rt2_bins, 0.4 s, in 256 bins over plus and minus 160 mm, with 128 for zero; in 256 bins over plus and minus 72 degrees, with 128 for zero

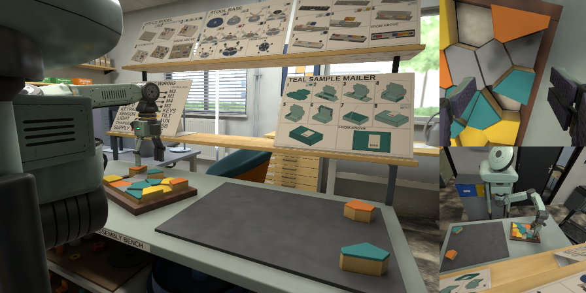R 684 245 93, 0 1 -100, 100 -10 0, 85. Base. Camera 11 -396 310, 87 45 -18, 46 -89 1

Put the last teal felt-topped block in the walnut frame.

0 109 54 129 128 128 116 50 128 128 128
